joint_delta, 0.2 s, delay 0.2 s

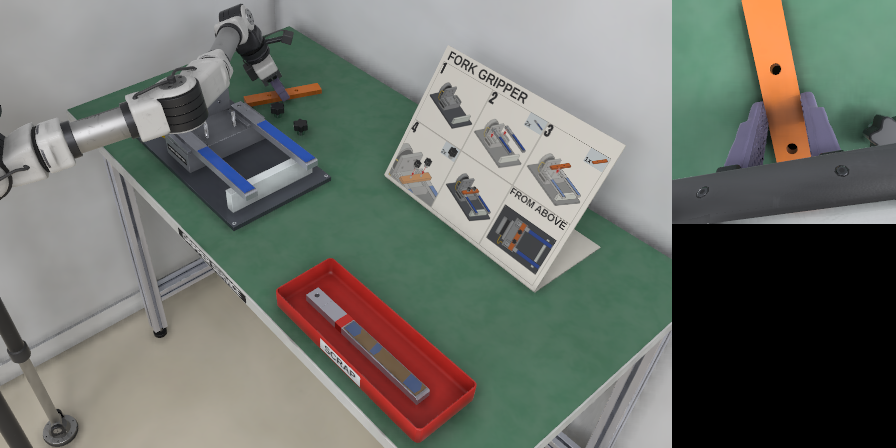R joints 7 98 -97 70 -104 76 69, 893 293 5, 43 -1 -90, -5 -100 -1, 31. Torso joints 592. Base. Camera 438 -1140 949, 28 68 -68, 92 -38 0

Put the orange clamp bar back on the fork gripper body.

R508513514502515510487469 B500500500
